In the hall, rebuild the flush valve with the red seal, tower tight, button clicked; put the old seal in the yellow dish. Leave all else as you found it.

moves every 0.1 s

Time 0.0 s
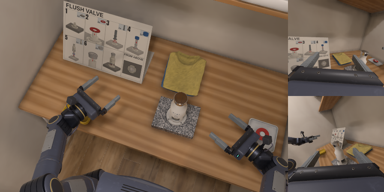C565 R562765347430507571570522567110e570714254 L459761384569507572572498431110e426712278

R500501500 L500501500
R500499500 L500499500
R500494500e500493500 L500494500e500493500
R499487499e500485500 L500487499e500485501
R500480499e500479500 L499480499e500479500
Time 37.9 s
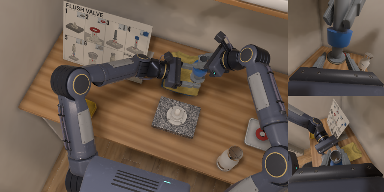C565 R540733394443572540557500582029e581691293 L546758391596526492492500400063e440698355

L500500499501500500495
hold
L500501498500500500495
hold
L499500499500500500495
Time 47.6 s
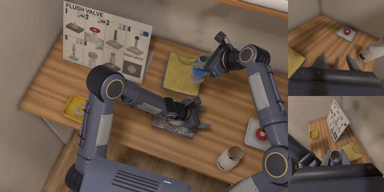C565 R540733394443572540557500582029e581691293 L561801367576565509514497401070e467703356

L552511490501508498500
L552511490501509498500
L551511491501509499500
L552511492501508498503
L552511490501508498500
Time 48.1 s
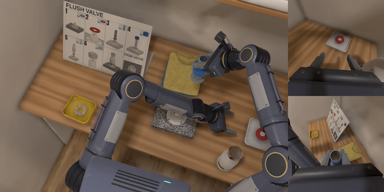C565 R540733394443572540557500582029e581691293 L587806362578563499500498400074e481723364

L551511491501509498500e525557509
L552511491501509498500e527559502
L551511491501508498500e531560494
L543510493501507498500e528551488
L533508495501505498503
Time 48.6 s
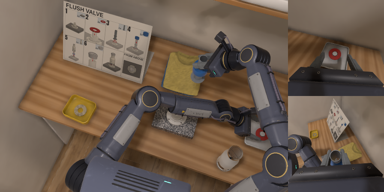C565 R540733394443572540557500582029e581691293 L615812357578561487485499401074e496753364

L518504497500503499500
hold
L500500501
hold
hold
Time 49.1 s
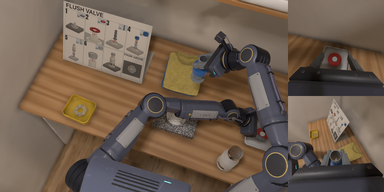C565 R540733394443572540557500582029e581691293 L621813356578560484481499402077e500759361

L499500499
hold
hold
hold
hold
L498500499
hold
hold
L499501499
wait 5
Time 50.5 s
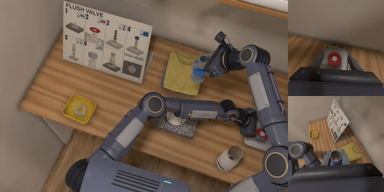C565 R540733394443572540557500582029e581691293 L621813356578560484481499402077e500758361

L502508500
L505516500
L506522499
L506523500
L504521500
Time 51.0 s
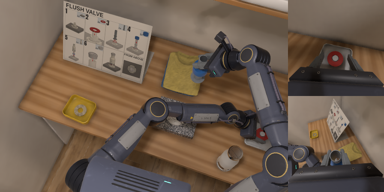C565 R540733394443572540557500582029e581691293 L624821357578560484480499402077e503766358

L501515499
L500508499
hold
hold
L499500499501500500496
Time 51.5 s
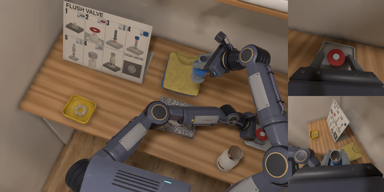C565 R540733394443572540557500582029e581691293 L624826357578560484481499402077e503769357

hold
L499500499500500500496
hold
L499500500500500500496
hold
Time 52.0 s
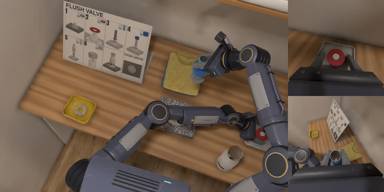C565 R540733394443572540557500582029e581691293 L624826357578561484481500402073e503769357

L499500499500500499496
hold
L500501499500500500496
hold
L499500499500500500496
